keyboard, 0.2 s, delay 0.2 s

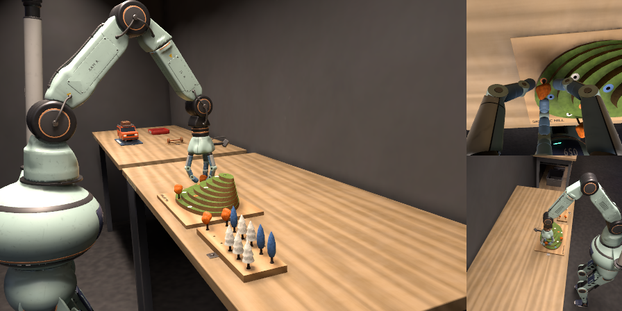R -119 347 1415, 0 100 0, -19 0 -98, 34, tips 0 -25 147, 21 12 146, -22 13 146. Base. Camera 397, -1 19 98, 100 4 0

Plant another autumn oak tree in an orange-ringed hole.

> r15 s2
